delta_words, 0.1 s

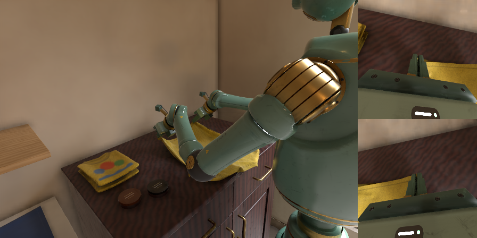R 63 407 1069, -55 68 49, 67 0 74, 3. L -118 407 897, -47 67 57, 77 1 63, 3. Base. Camera 487, -2 35 94, 100 6 0

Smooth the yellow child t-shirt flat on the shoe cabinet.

R left 14 down 20 away 14 cw 2 open 2 L left 14 down 21 away 15 ccw 2 open 2 B500500500
